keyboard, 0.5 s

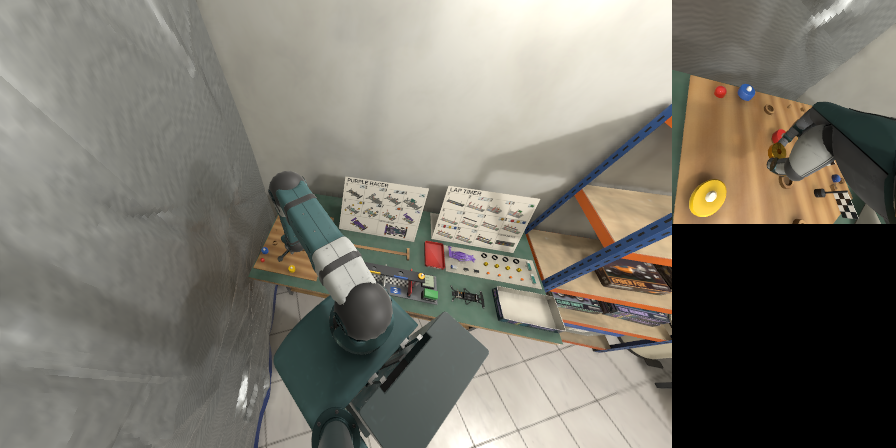R -229 976 562, 1 100 2, -55 -1 84, 12, tips 16 27 124, 15 64 125, 7 44 68. Base. Camera 1053, 0 81 59, 100 0 0

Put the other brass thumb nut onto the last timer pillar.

> d123 r64 s45 e11 x12 middle 0 0 -3
